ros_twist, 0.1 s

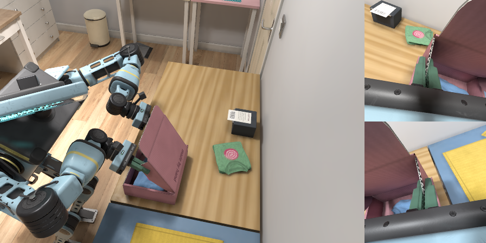R 560 -69 970, 90 -6 -44, -9 -99 -5, 2. L 564 157 973, 90 6 -44, 10 -99 5, 2. Base. Camera 769 -618 1813, -11 69 -71, 98 20 4

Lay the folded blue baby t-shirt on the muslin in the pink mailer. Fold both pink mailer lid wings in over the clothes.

right_twist: {linear: {x: -0.015, y: -0.002, z: -0.014}, angular: {x: 0.02, y: -0.13, z: 0.02}}
right_gripper: {position: 0.003}
left_twist: {linear: {x: -0.015, y: 0.001, z: -0.019}, angular: {x: 0.02, y: -0.13, z: 0.01}}
left_gripper: {position: 0.003}
cmd_vel: {linear: {x: 0.000, y: 0.000}, angular: {z: 0.00}}
